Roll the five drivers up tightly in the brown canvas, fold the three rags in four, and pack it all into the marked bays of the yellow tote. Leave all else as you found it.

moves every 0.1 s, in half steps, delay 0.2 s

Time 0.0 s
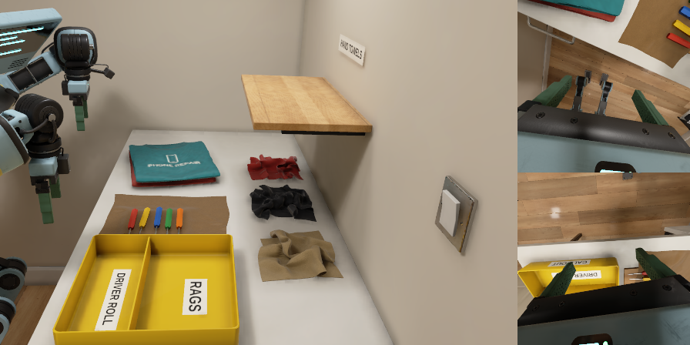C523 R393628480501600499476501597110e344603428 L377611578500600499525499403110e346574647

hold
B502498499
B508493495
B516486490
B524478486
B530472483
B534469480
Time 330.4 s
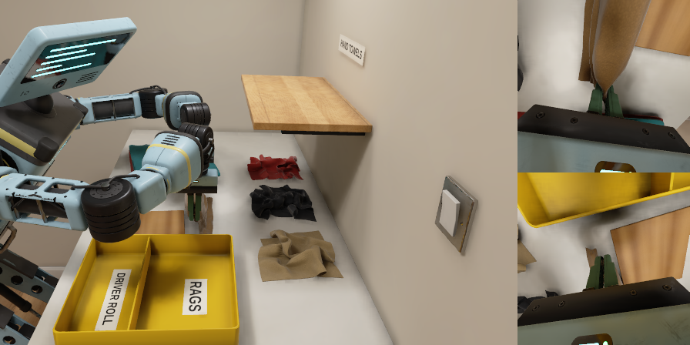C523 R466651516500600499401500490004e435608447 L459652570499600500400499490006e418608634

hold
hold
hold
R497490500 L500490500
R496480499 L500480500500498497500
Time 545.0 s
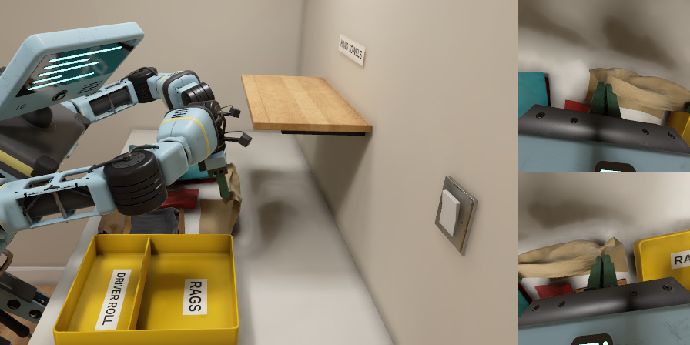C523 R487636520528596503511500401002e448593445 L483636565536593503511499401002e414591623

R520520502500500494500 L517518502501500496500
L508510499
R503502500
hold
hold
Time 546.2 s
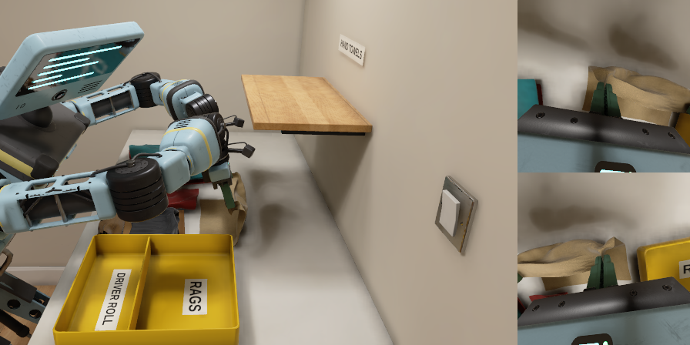C523 R489643520529596503510500401002e449596445 L485643565536593504511500401002e415595622

R466526494499500513500 L471528493498500514500
R467530495499500513500 L471532493499500513500
R470532495498500511500 L474532493499500513500
R473534495498500511500 L476532495498500514500
R474534496498500511500 L477534496498500514500
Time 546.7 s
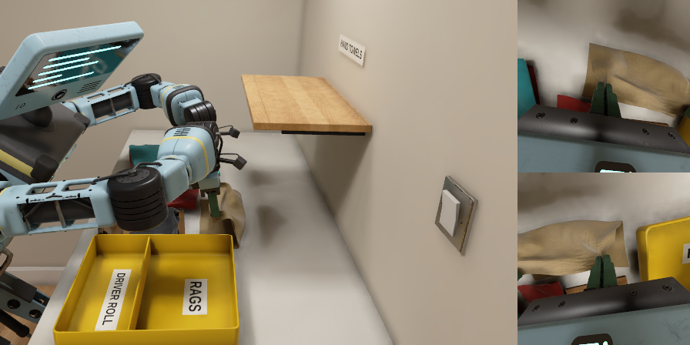C523 R479649518517599502510500401002e450600443 L476649563523597502511500401002e416596622

R477534496499500513500e501516493 L479534497498500514500
R477534496501500511500 L480536496500500516500
R480534496499500510500 L483534495499500513500
R484530497499500507500 L487528497499500510500
R489520498500500506500 L491520498499500507500
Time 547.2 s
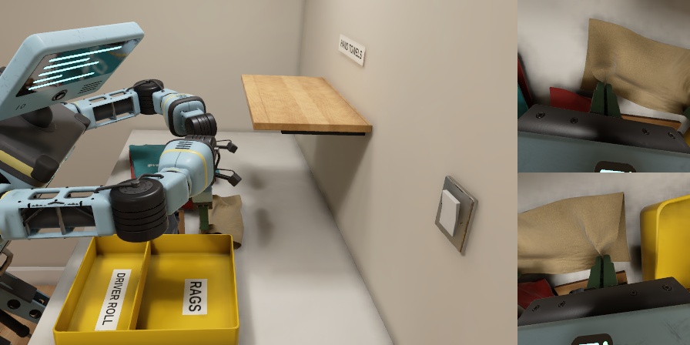C523 R472659517506600501510500401002e450605441 L470659562510600501511500401002e417600622

R493510499500500503500 L496512499
L498504499500500503500
L500500500
L500500500500500500500
hold
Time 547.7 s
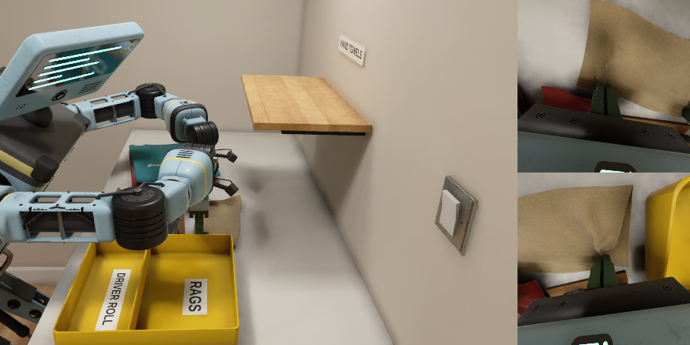C523 R470663516502600500510500401002e450608441 L468663561504600500511500401002e418603621

hold
R497506500499508502500 L500506500
R493512499499514504500 L497510500500500503500
L497510500
R498506499
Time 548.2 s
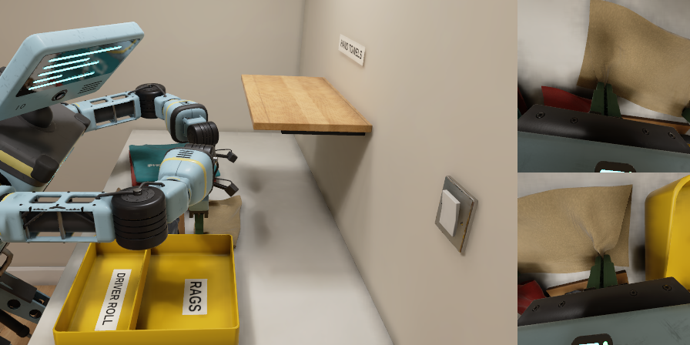C523 R469664516501600500508500400002e450608441 L468664561504600500511500401002e418603621

hold
R500504500 L500504500
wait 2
R501504498500502500510 L499504502499500502510
R501504496500502500506 L499502504499500502506
R499504492500500500508 L499500507500500500504
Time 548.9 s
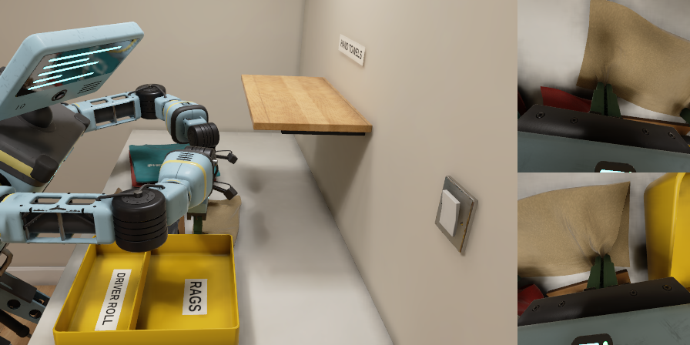C523 R469665516500600500504500400002e450609441 L468664561503600500510500401002e418603621

R499502492 L499500507
R499502492499500502512 L499502507502500501507
R499504492 L501502508
R499504492500500500506 L501500508500500500506
R499502492 L501500508
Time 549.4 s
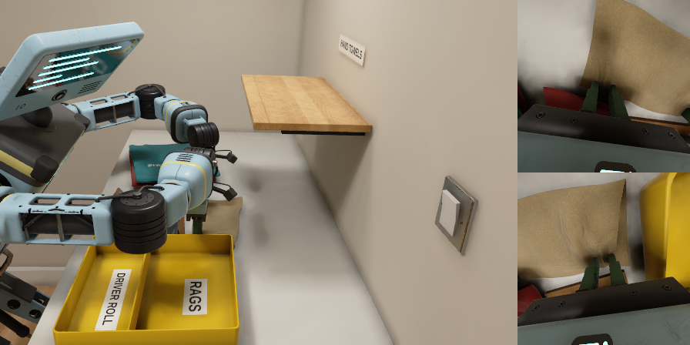C523 R469665514500600500503500400019e450609439 L468665563502600500510500401020e418604622

R498502493500500500507 L499500507500500500507
R499502492 L499500507
R499502492500500500506 L499500507500500500507
R499504492 L499502507
R500504494 L500502506
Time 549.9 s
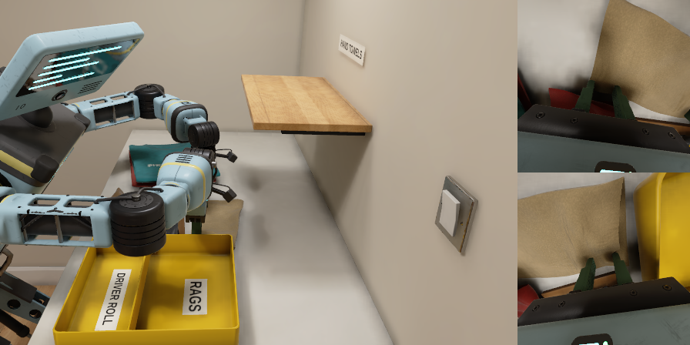C523 R468665513500600500503500400032e450609437 L467665565502600500510500401033e416604623

hold
hold
hold
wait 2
R500488497 L503486500502500501500
R501472498499500502508 L506470502
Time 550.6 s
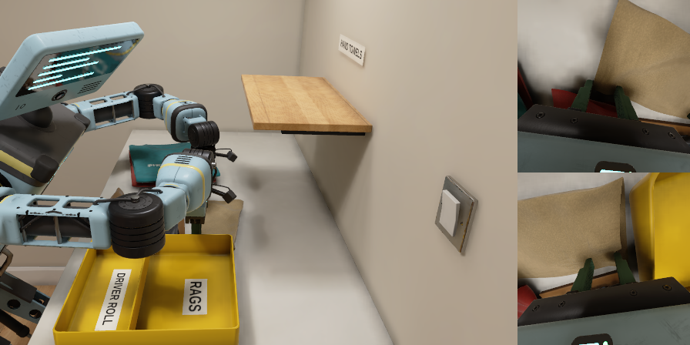C523 R468665512500600500503500400037e450609436 L467665566502600500510500401040e416604624

R508458507 L503452505
R513456519500502500512 L499444513500500497500
R522460535 L498440527501500493500
R529468549500502500505 L493444539501500490500e466472529
R526482555 L490456545501500490500
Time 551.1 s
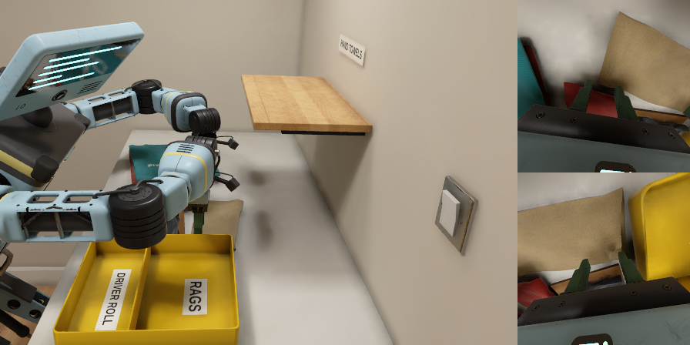C523 R470656514500600500502500400052e450606439 L468654568503600500511500401040e415600625

R522494551500502500503 L489466546501500490500
R520502547 L488474550501500493500
R519504546500502500503 L485476556501500493500
R516508546e491498553 L484480561501500493500
R511512545 L483484562501500493500
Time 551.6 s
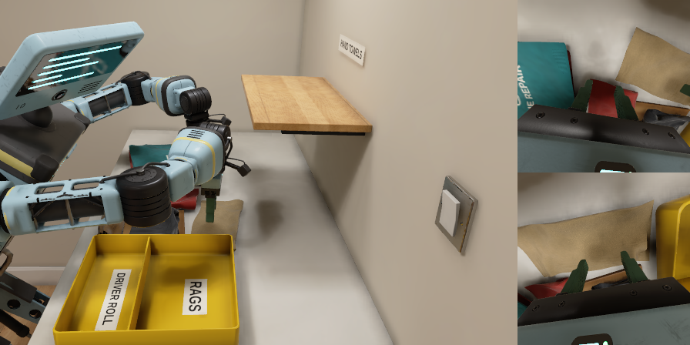C523 R477653528499600499501500400063e449604455 L465643581512599501511500401040e405596633

R508514536 L485492553
R504514525501502498500 L488496540500500497500
R504508511 L494500522
L499500507501500498500
R500500500
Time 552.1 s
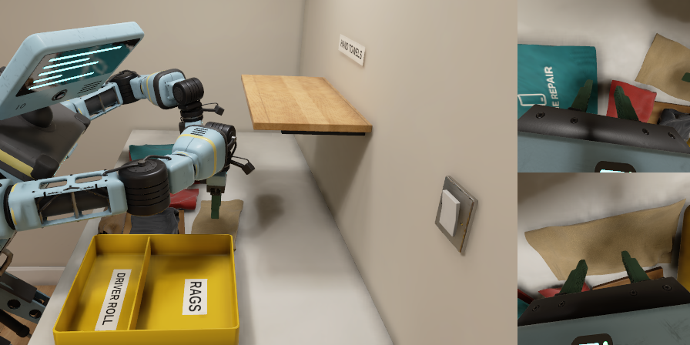C523 R479656537500600500500500400063e447605467 L461640595517599502511500401040e393598641

hold
R500504500
R503514500
R506526502
R506534502
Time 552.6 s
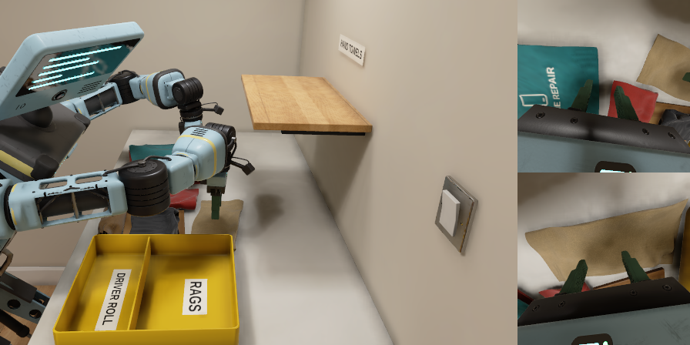C523 R479657537500600500500500400063e447605467 L461640595517598502510501401040e392599642

R506532502500502500500
R503520500
hold
hold
hold
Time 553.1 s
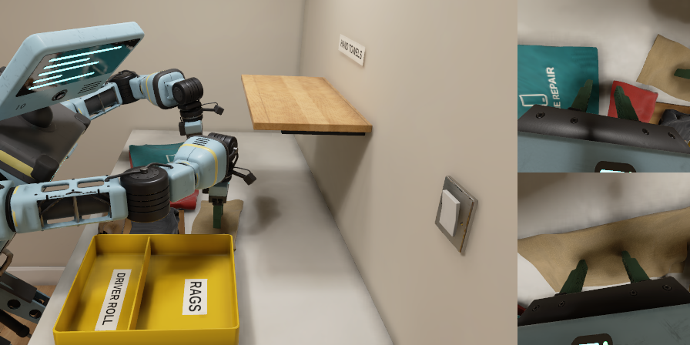C523 R480664538500600500499500400063e447610468 L461640595517598502511501401040e392598642

R501504498
R501510498
R500514500
R500510500
R500510500
hold
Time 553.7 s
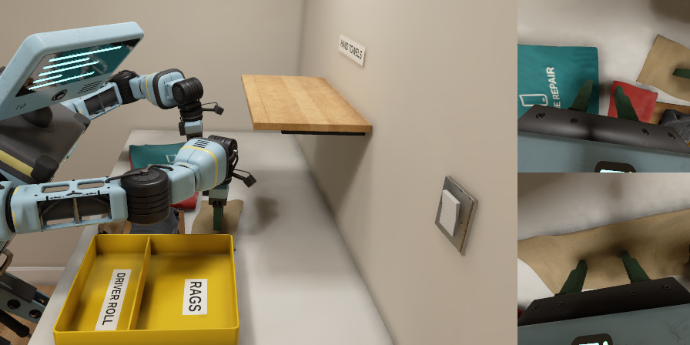C523 R480665537500600500499500400063e447610468 L461640595517598502511501401040e392598642

hold
hold
R500508500501498498494
hold
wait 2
R502506501502500501493
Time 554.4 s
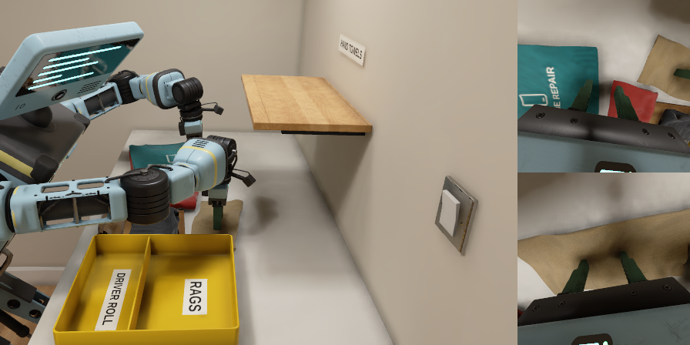C523 R480665537501600500500500400057e447610468 L461640595517598502511501401040e392599642

hold
R500508500
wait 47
R500506500500500500492
hold
R499508502
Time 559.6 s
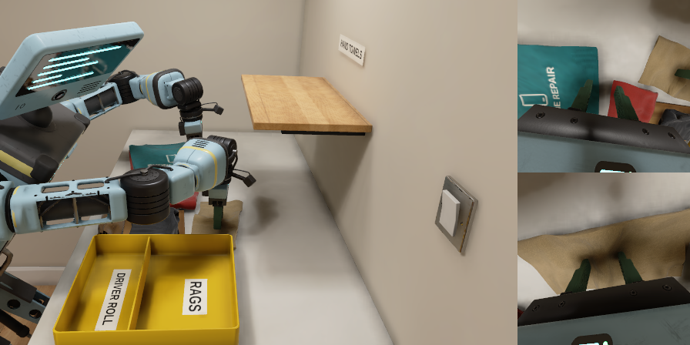C523 R480665537501600500500500400050e447610468 L461640595517598502511500401040e392598642

hold
R500508500502500501493
hold
hold
hold
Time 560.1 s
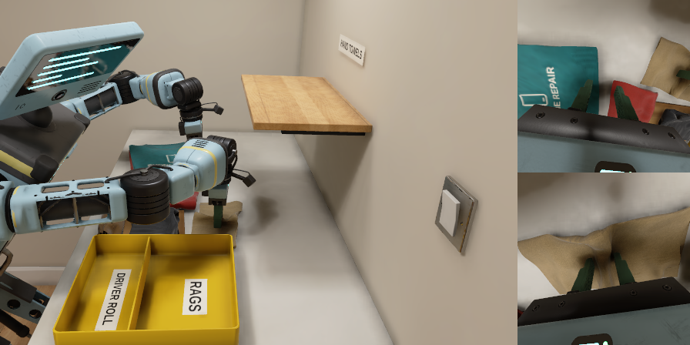C523 R480665537501600500500500400036e447611468 L461640595517598502511501401040e392598642

R500508503500500500493
hold
R500506500
hold
R500508500
hold
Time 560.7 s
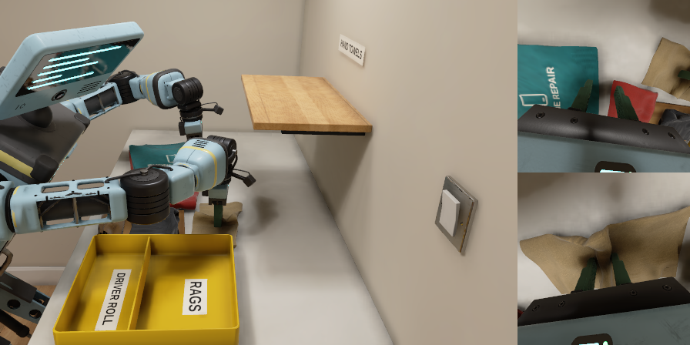C523 R480665537501600500500500400029e447611468 L461640595517598502511500401040e392598642

hold
hold
hold
hold
R500506500
hold
R500508500
hold
hold
hold
hold
R500506500
hold
R500508500
hold
hold
hold
hold
R500506500
hold
R500508500
hold
hold
hold
hold
R500506500
hold
R500508500
hold
hold
hold
hold
R500506500
hold
R500508500
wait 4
R500506500
hold
hold
R500508500500502500493
hold
R500508500502500501493
hold
hold
hold
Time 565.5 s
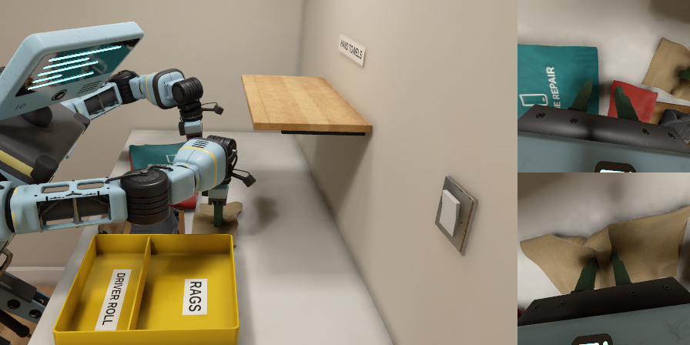C523 R480665537501600500499500400029e447611467 L461640595517598502511500401040e392598642

hold
R499506502500500500497
hold
hold
R502508501500500500495
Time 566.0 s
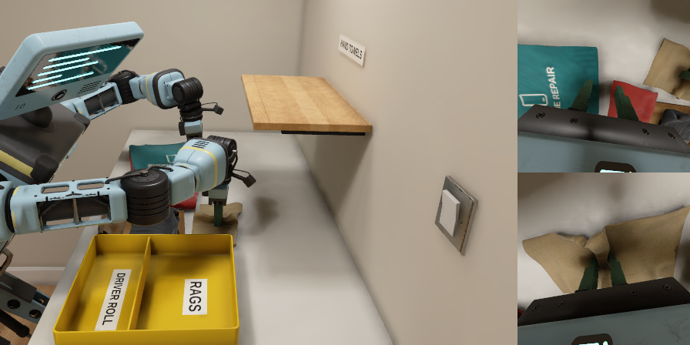C523 R480665537501600500499500400019e447611467 L461640595517598502511501401040e392599642

hold
R500506500
hold
R500508500502500501494
hold
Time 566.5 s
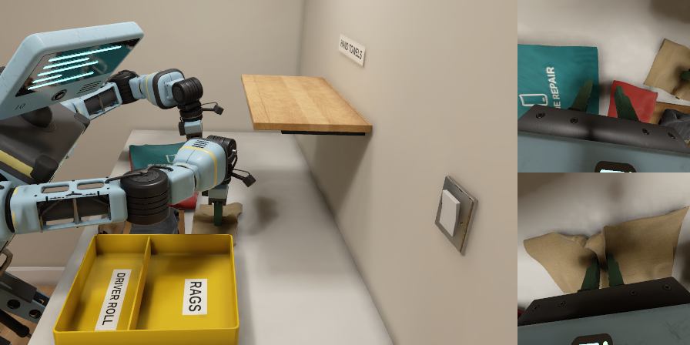C523 R480665537501600500499500400015e447611468 L461640595517598502511501401040e392598642

hold
hold
R500506500499500502495
hold
hold
hold
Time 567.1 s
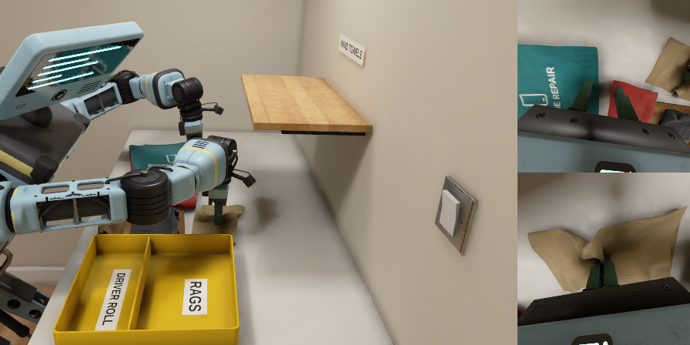C523 R480665537500600500499500400003e447611468 L461640595517598502511501401040e392598642

hold
hold
R502506501500500500500
hold
R500504500
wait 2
R499492502
R497476500
R497456500500498500500
R494442498
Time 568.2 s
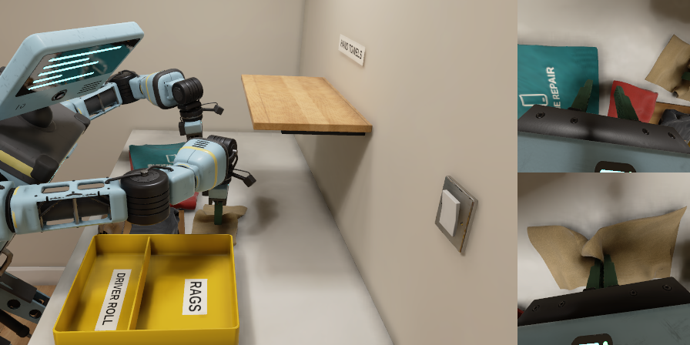C523 R480665537500600500499500400003e447611468 L461640595517598502511500401040e392599642

R493436496501498498500
R493436496500498497500
R491438495500498497500e497458492
R488440492500498497500e498460490
R485442487501498496500 Le497492500
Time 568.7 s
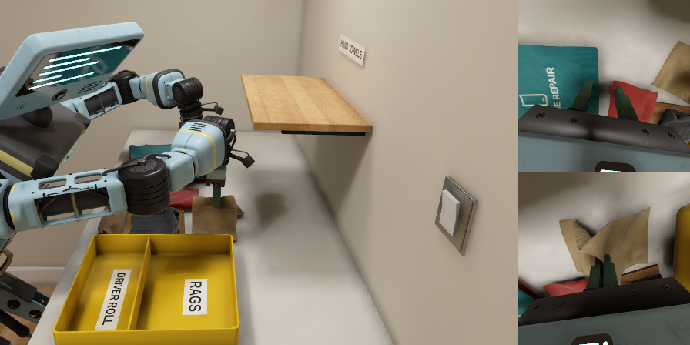C523 R479650537502600500501500400003e447603466 L461640595517598502511500401040e392598642

R482444484500498494500
R480446477500496494500
R475450470500496494500
R477452466501496496500
R476454463500496497500
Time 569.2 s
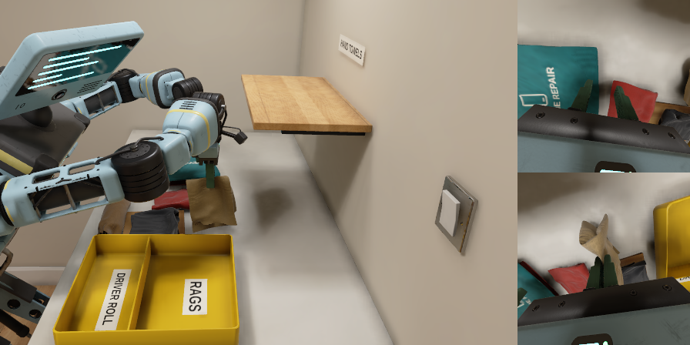C523 R475634533506600501503500400003e447594461 L461640595517598502510500401040e392597642

R479456460498496499500
R479460460498494499500e495472461
R479460455e488458453
R480464453498496499500e487462448
R485472460500496500500e492478458
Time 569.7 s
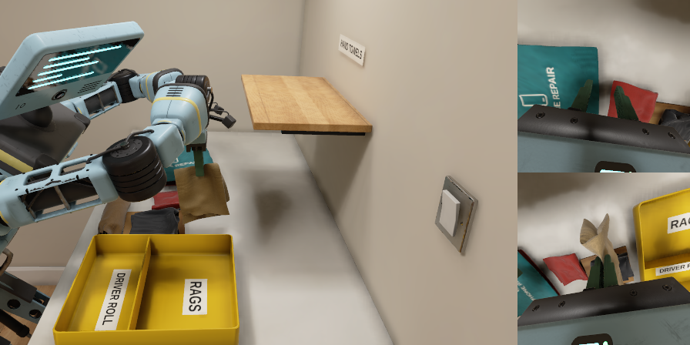C523 R469622523510600501507500400003e446587450 L461640595517598502511500401040e392598642

R491482471500496500500
R496490483
hold
hold
hold
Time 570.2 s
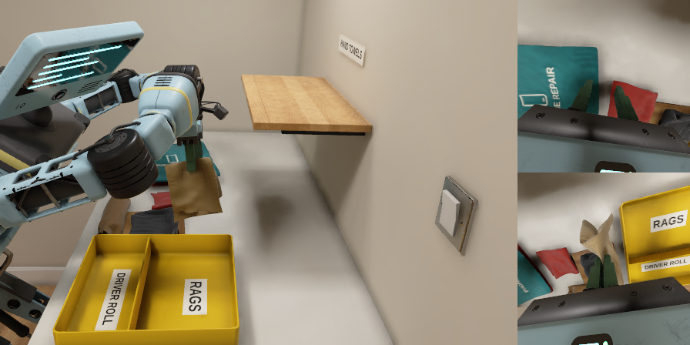C523 R465615513510599501510500401003e445581440 L461640595517598502511500401040e392597642

hold
hold
hold
hold
hold
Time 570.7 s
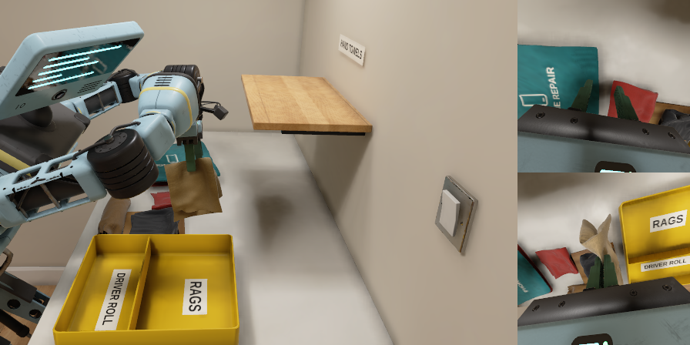C523 R465615513510599501510500401003e445581440 L461640595517598502511501401040e392597642

hold
hold
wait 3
R498496485
R498492466
R499490446500500503500
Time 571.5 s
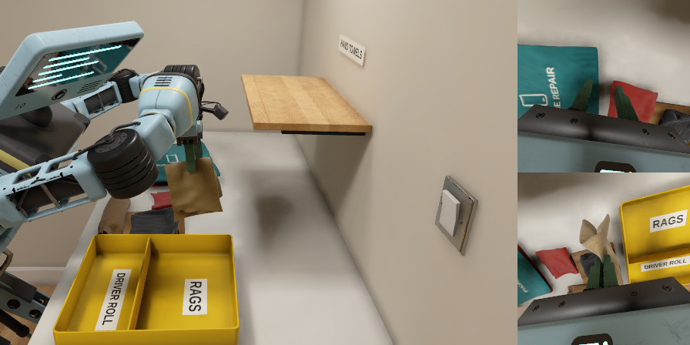C523 R465615514510599501510500401003e445581440 L461640595517598502511500401040e392597642

R497490434
R498492426499500504500e489502440
R500494428e484502436
R501496429500500503500e482502436
R500500431503500503500e474496432
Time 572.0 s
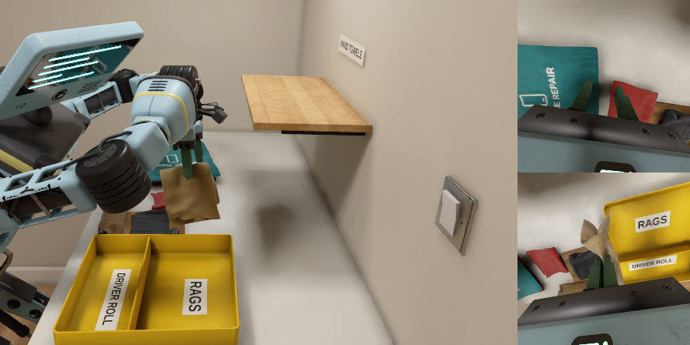C523 R465613499508600501510500401003e443582427 L461640595517598502510500401040e392597642

R500506431506500502500e471500430
R503510430509500502500e473516428
R503514430509500502500e474526432
R504518435509500502500e473528437
R504516447506498502500
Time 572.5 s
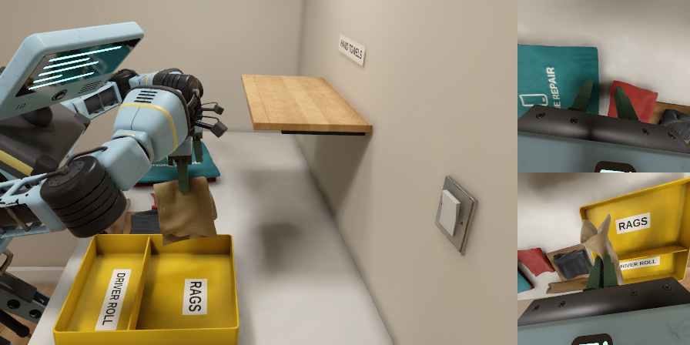C523 R465614480506600505510505401003e437584408 L461640595517598502511500401040e392597642

R502514462504498501500
R502508480
hold
L500500500
hold
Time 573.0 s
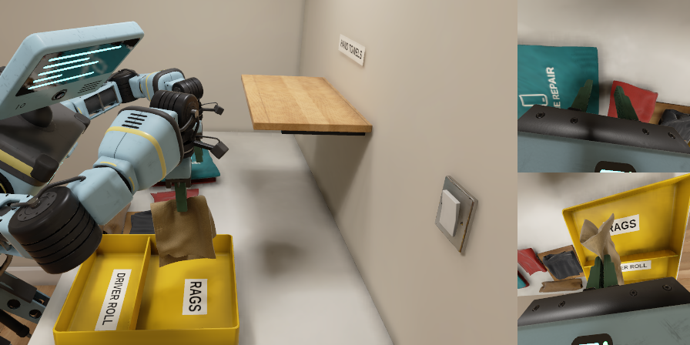C523 R466618467505599511511510401003e432589396 L461640595517598502511500401040e392597642

hold
hold
hold
R501506496504500501500
R501516490507500501500
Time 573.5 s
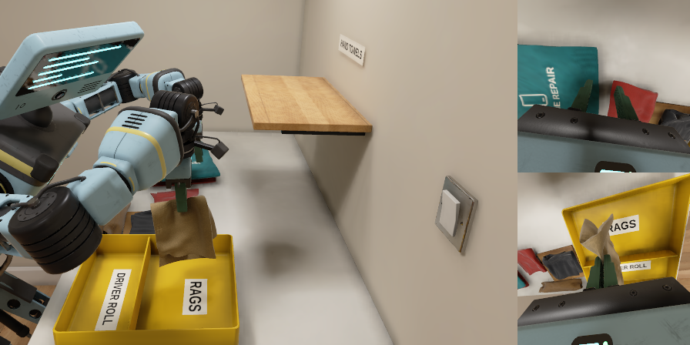C523 R466618467505599511511510401003e432589396 L461640595517598502511501401040e392597642

R502526483510500501500
R503530479513500501500
R503534476514500502500
R503534476516500503500
R503532476517500502500
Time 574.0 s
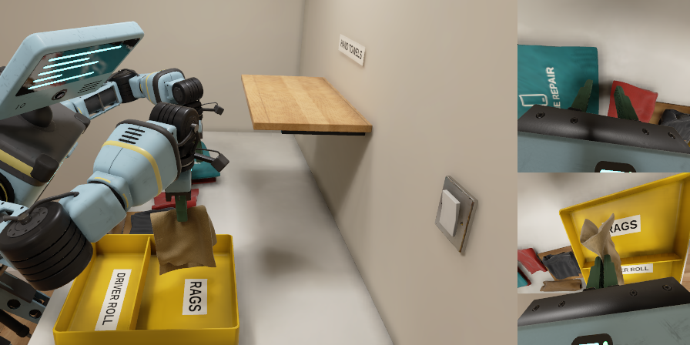C523 R467622464504598518511517402003e429594391 L461640595517598502510500401040e392597642

R501530474520500502500
R501528474521500503500
R502526473523500501500
R504526471518500500500
R504524469513500501500
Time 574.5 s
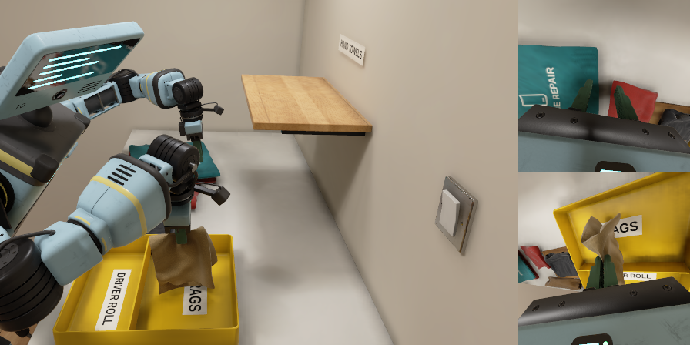C523 R467631457501594534510534406003e421603381 L461640595517598502511500401040e392597642

R503522466509500502500e469506478
R505522464506500502500e473506482
R505524464
R503530466497500500500
R505530470494500500500
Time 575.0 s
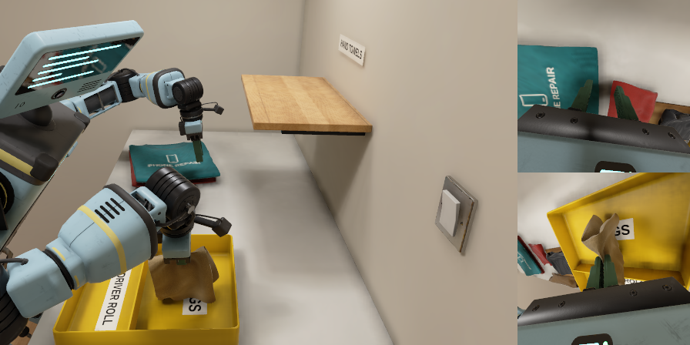C523 R469638448500589545510545411003e413607374 L461640595517598502511500401040e392597642

R504534471492500501500
R502536470489500501500
R502538470489500501500
R502538473486500501500
R502538473483500501500
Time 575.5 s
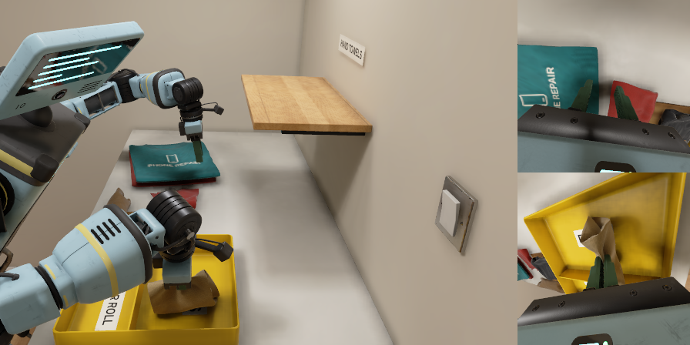C523 R470647440499592539510539409003e409610372 L461640595517598502511500401040e392597642

R502538473480500501500
R502538473480500501500
R503530479483500501500
R502522483487498502500
hold
